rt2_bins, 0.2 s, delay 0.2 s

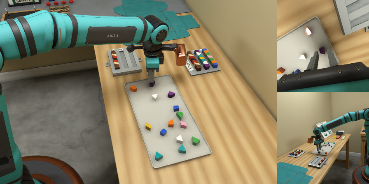R 706 -3 52, 0 1 -100, 57 82 1, 29. Camera 215 -580 758, 41 55 -73, 80 -60 0

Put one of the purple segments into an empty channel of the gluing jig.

0 127 128 128 129 128 127 188
